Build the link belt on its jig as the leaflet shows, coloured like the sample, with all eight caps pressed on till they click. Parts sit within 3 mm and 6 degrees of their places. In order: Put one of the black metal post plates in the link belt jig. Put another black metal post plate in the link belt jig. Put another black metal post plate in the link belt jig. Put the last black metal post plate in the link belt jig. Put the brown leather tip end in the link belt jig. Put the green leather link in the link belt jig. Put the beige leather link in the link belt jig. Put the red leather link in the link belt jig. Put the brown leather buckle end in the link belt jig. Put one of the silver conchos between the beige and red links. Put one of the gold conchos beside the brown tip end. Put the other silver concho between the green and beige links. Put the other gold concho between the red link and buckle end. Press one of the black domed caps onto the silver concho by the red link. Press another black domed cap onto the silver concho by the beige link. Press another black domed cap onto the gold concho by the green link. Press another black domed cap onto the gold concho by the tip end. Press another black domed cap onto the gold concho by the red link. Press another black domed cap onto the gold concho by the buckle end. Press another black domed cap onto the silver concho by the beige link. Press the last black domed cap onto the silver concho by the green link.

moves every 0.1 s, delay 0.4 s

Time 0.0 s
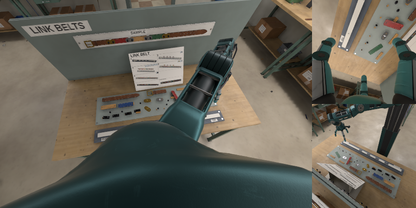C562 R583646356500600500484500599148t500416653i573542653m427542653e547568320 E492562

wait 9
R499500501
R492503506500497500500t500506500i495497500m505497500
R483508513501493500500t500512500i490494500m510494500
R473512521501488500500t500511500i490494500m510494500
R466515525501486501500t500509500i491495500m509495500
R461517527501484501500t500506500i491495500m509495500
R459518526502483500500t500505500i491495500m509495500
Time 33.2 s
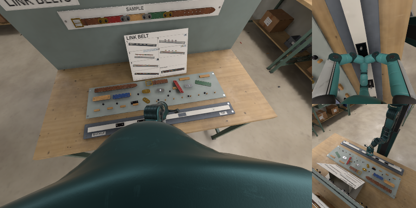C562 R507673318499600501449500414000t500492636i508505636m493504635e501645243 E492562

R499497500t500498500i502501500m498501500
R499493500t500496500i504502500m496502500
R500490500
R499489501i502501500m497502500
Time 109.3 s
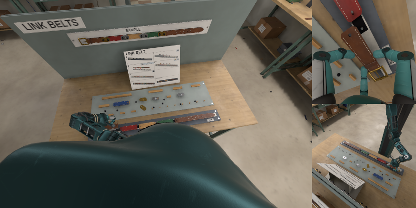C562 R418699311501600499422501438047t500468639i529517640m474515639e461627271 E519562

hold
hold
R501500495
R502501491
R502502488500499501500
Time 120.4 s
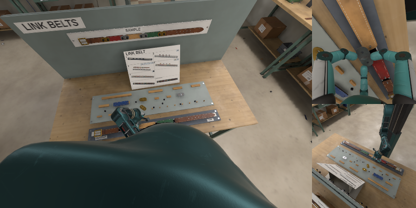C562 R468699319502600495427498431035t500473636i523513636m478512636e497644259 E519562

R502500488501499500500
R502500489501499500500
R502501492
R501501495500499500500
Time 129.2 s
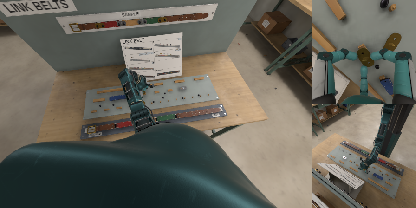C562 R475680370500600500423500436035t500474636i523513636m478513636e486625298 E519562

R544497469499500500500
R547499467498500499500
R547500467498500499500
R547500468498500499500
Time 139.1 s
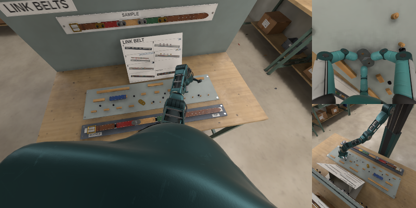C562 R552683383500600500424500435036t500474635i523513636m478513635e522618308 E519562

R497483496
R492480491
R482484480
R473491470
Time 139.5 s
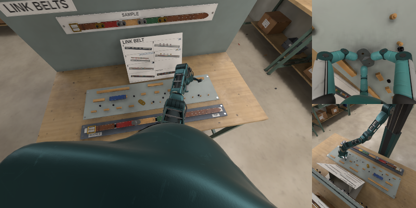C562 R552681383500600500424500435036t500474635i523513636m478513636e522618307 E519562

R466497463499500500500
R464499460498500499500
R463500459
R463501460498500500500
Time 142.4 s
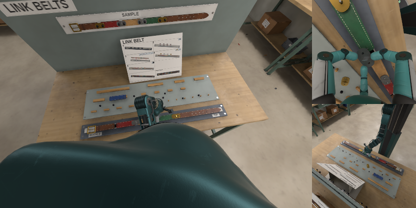C562 R502677322501600493425496434035t500474636i523513636m478513636e504644257 E519562

R500504500
R500504500
R500503500
R500504500
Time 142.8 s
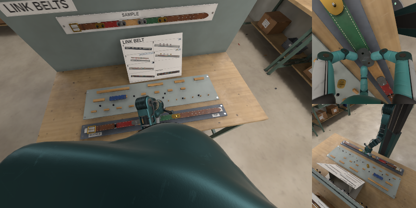C562 R502677320501599489426493434035t500474636i523513636m478513636e505644256 E519562

hold
hold
hold
hold
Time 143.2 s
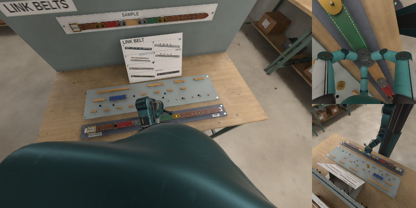C562 R502679320501599489425493434035t500474636i523513636m478513636e505644255 E519562

Rt500501500i497499499m501499500
Rt500500501i499500500m501500500
Rt500499500i501501500m499501500
Rt500498500i502501500m498501500
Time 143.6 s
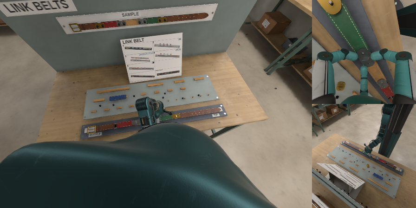C562 R502680320501599489426493434035t500474636i523513636m478513636e505645255 E519562

Rt500497500i503501500m497502500
Rt500496500i503502500m497502500
Rt500495501m497502500
Rm497502500
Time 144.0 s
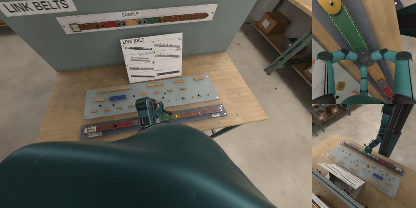C562 R502680320501599489426493434036t500474636i524514637m478513636e505645255 E519562

Rt500497501
Rm499500500
R500499500t500498501
R500495500
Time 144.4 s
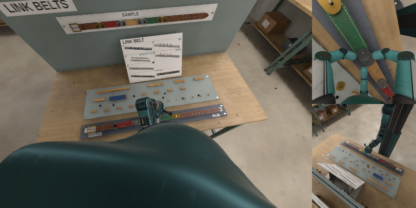C562 R502680320501599489426493434042t500471635i527515637m475514635e505645255 E519562

R500492500
R500491500t500501500
R497490504t500500501i501501500m499501501
R492488510500499500500t500499500
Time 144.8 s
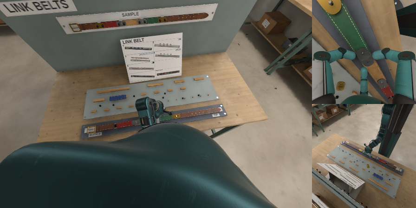C562 R502679320501599489426493434046t500468636i527516637m473515636e505644255 E519562

R485490518501497500500t500499500
R478495526502495500500
R473499533503494501500
R470500536504494501500
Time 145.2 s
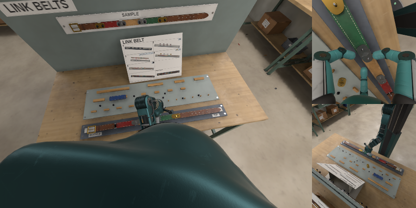C562 R501675321501599489426493434047t500468637i528516637m473516636e504644257 E519562

R469500536506494501500
R469501536506493501500
R472504533505494501500
R477508528503495501500
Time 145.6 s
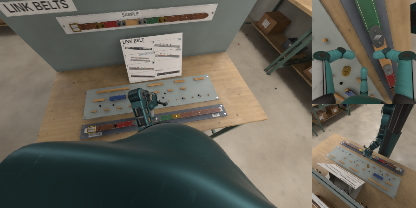C562 R492673332501600492431495428048t500467636i528516637m472516636e500643266 E519562

R484510519502497501500
R490508511
R495505506501499500500
hold
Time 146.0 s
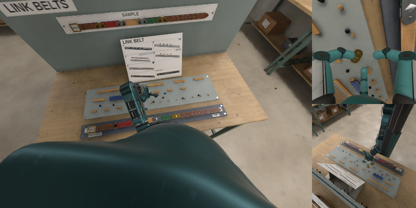C562 R479675346501600499437499422048t500467636i528516637m472516636e494639276 E519562

hold
R500500500
hold
hold
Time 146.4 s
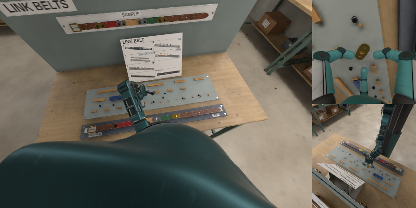C562 R475678351500600500439500421048t500467636i528516637m472516636e492637279 E519562

R500507500
R500513500
R500517500500499500500
R500516500t500502500i498499500m501499500
R500512500i497498499m503498499
R500508500i499499500m501499500
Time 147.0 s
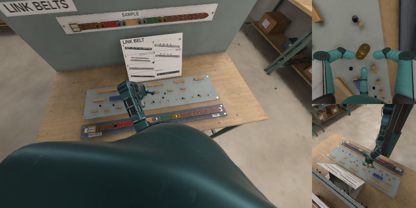C562 R475678351500600500439500421048t500467636i528516637m472516636e492637279 E519562

Rt500501499i498499499m502499499
Rt500503499i496498499m504498499
hold
Rt500503500i496498499m504498499
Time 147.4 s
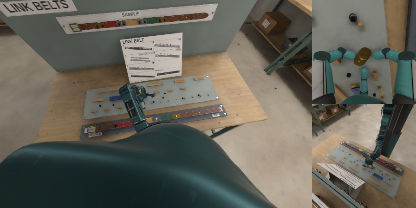C562 R475685351500600500440500420045t500469636i527516637m473515636e493638278 E519562

Rt500503500i497498499m503498499
Rm503498499
hold
hold
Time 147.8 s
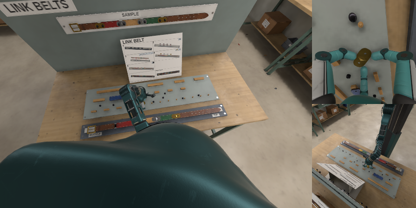C562 R475685351500600500440500420038t500471635i524514635m477513635e493638278 E519562

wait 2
R500498500
R500494500
R500490500
R500487500
R498482498500499500500
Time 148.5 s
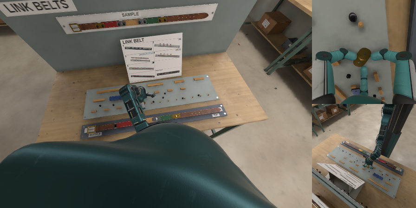C562 R475685351500600500440500420037t500472636i523513635m477513635e493638278 E519562

R494477494500497500500
R486478486500491500500
R478484477500486500500
R472492471500483499500
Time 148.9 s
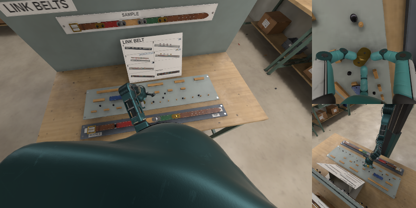C562 R475682351500600500440500420037t500472636i523513635m478513635e492638278 E519562

R469497469501482499500
R468500469501481499500t500504498
R468501468501481499500
R468501468501481499500
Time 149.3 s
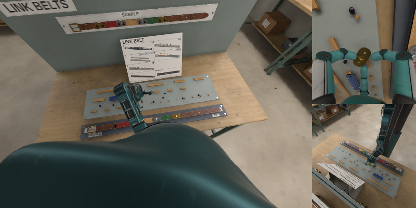C562 R470674345500600501449501414037t500472636i523513635m478513635e491639275 E519562

R468500468501481500500
R468500468501481500500
R469501469501481499500
R473505473500483499500
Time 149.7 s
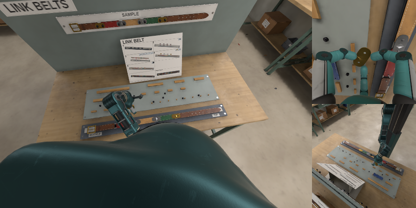C562 R457673332502600503474503404037t500472636i523513635m478513635e491641267 E519562

R479508479499487500500
R486508486499492500500
R492505491500495500500
R496503496
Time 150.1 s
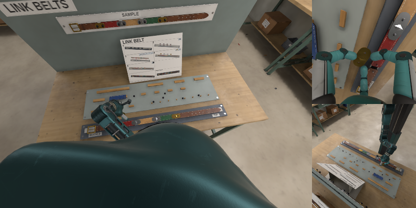C562 R444673319502600506501505400037t500472636i523513635m478513635e491642261 E519562

hold
hold
R500500500
hold
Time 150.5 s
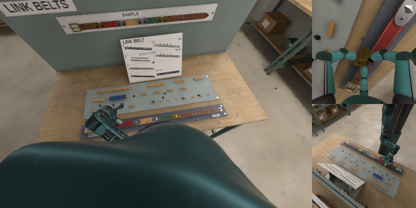C562 R438676312503600506515505401037t500472636i523513635m478513635e491643258 E519562

R500500500500499500500t500504497i499498500m502498500
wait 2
R501500494
R502500488500501501500
R502501485
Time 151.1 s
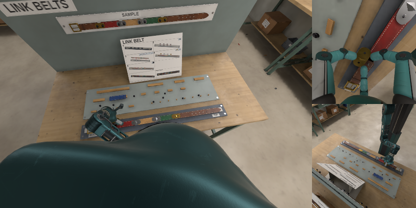C562 R437676312502600506516505401037t500472636i523513635m478513635e491643258 E519562

R502501486
R502502489i499498499m502498498
R501501493
R500502497
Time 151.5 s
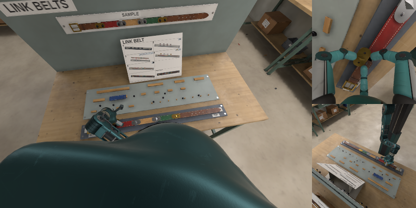C562 R438677310502600506516505401037t500472636i523513636m478513636e492643256 E519562

R500503499499500500500
R500504500
R500504500
R500504500
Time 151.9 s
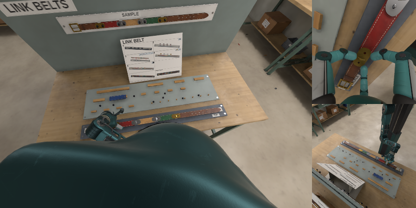C562 R438677305501600506515506401037t500472636i523513636m478513636e494644255 E519562

R500504500i499498499m501498499
Ri499498499m501498499
Ri499498499m501498499
Ri499498499m501498499
